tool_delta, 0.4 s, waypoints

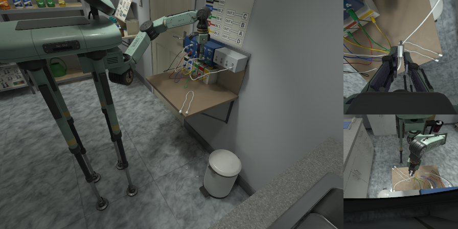R 198 424 1122, 6 100 1, 7 0 -100, 13. Base. Camera 1495, 2 63 78, 100 -2 0

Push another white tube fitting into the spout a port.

R545476509503501455487
